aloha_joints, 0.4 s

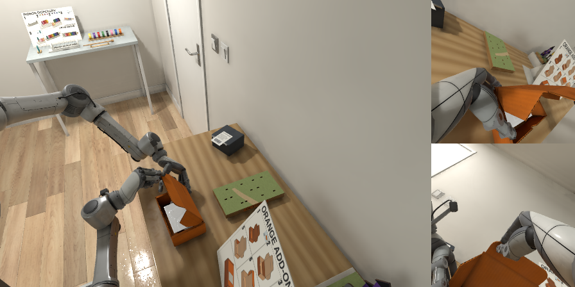R joints 31 18 -74 97 -70 -74 97, 575 64 202, 90 11 -42, 42 5 91, 0, tips 18 44 134, 18 57 136, 7 48 68, -11 47 60. L joints 54 50 -96 79 10 25 143, 620 98 69, -37 -86 -36, -91 25 34, 68, tips 9 6 133, 16 -109 135, 7 -48 81, -11 -43 71. Torso joints 850. Base. Camera 497 -608 908, 30 69 -66, 90 -43 -4
[0.937, 0.871, -1.675, 1.373, 0.174, 0.429, 2.493, 0.66, 0.009, 0.006, 0.133, 0.016, -0.109, 0.135, 0.007, -0.048, 0.081, -0.011, -0.043, 0.071, 0.537, 0.306, -1.294, 1.693, -1.225, -1.292, 1.691, 0.00, 0.018, 0.044, 0.134, 0.018, 0.057, 0.136, 0.007, 0.048, 0.068, -0.011, 0.047, 0.060, 0.850, 0.000, 0.000, 0.000]

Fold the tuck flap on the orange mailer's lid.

[0.934, 0.873, -1.673, 1.380, 0.173, 0.426, 2.491, 0.65, 0.009, 0.006, 0.133, 0.016, -0.109, 0.135, 0.007, -0.048, 0.080, -0.011, -0.043, 0.070, 0.565, 0.298, -1.363, 1.482, -1.526, -1.385, 1.969, 0.00, 0.022, 0.077, 0.117, 0.026, 0.021, 0.115, 0.007, 0.048, 0.067, -0.011, 0.047, 0.060, 0.850, 0.000, 0.000, 0.000]
